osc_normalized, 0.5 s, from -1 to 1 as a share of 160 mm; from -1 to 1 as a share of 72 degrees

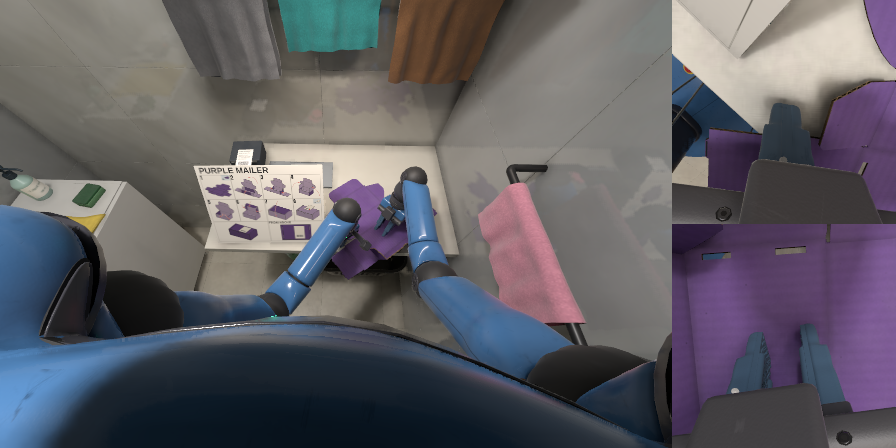R 513 -93 19, -33 26 -91, 61 79 0, 26. L 440 46 19, 3 7 -100, 71 -71 -3, 0. Base. Camera 92 8 801, 47 7 -88, 15 -99 0

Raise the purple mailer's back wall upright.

[-0.010, -0.014, 0.006, 0.000, 0.000, 0.000, 0.45, 0.130, -0.052, 0.065, -0.291, -0.239, -0.006, 0.53, 0.001, 0.001, 0.000]
